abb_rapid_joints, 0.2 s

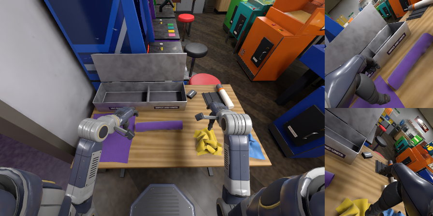R joints 52 6 -50 125 -3 -81 9, 452 -235 143, 17 -3 -98, 97 -16 18, 96, tips 15 -12 123, 21 101 126, 4 107 125, -13 107 121, -28 102 103. L joints 94 12 -100 125 19 -75 -6, 429 149 129, 18 -6 -98, -92 33 -19, 73, tips 15 -3 125, 21 -91 125, 4 -91 125, -12 -91 122, -28 -93 108. Torso joints 606. Base. Head 0 52. Camera 107 -1 660, 61 0 -79, 0 -100 0
T_ROB_R: MoveAbsJ [52.0,5.7,-50.4,124.6,-2.6,-81.5,8.6], vmax, fine, tool0;
T_ROB_R: g_MoveTo 96.0;
T_ROB_R: Set_thumb [15.0,-12.3,123.0];
T_ROB_R: Set_index [20.8,101.4,125.6];
T_ROB_R: Set_middle [4.5,106.9,125.1];
T_ROB_R: Set_ring [-12.9,107.4,121.4];
T_ROB_R: Set_little [-27.7,102.4,102.8];
T_ROB_L: MoveAbsJ [94.5,11.5,-99.5,125.4,18.7,-74.9,-6.2], vmax, fine, tool0;
T_ROB_L: g_MoveTo 73.4;
T_ROB_L: Set_thumb [14.7,-2.7,124.6];
T_ROB_L: Set_index [20.7,-91.0,125.2];
T_ROB_L: Set_middle [3.6,-91.2,125.4];
T_ROB_L: Set_ring [-12.2,-91.5,121.9];
T_ROB_L: Set_little [-27.8,-93.2,107.8];
Set_torso [605.7];
Set_base [0.0,0.0,0.0];
Set_head [0.1,52.0];

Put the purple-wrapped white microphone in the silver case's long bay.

T_ROB_R: MoveAbsJ [52.5,6.1,-50.9,124.7,-2.4,-81.8,8.9], vmax, fine, tool0;
T_ROB_R: Set_thumb [15.5,-11.8,122.7];
T_ROB_R: Set_index [21.4,106.0,124.3];
T_ROB_R: Set_middle [4.4,106.7,125.2];
T_ROB_R: Set_ring [-13.0,107.2,121.5];
T_ROB_R: Set_little [-27.6,102.4,102.8];
T_ROB_L: MoveAbsJ [91.3,12.5,-107.8,124.9,6.2,-70.6,8.7], vmax, fine, tool0;
T_ROB_L: g_MoveTo 73.7;
T_ROB_L: Set_thumb [14.8,-2.4,124.6];
T_ROB_L: Set_index [20.6,-91.2,125.2];
T_ROB_L: Set_middle [3.6,-91.4,125.4];
T_ROB_L: Set_ring [-12.2,-91.7,121.8];
T_ROB_L: Set_little [-27.8,-92.9,108.0];
Set_torso [604.2];
